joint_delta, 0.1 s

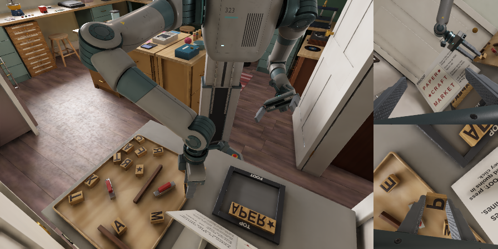R joints 88 32 -115 96 -96 68 -31, 609 -204 929, 0 -7 -100, 99 11 -1, 44. L joints -42 13 -4 137 111 -22 36, 360 128 1059, 83 -54 15, -32 -67 -67, 128. Torso joints 849. Base. Camera 968 -223 1530, -75 1 -66, 0 100 2

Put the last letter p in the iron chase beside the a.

R469399530409522518693490 L500501500500500500500500 B500500500
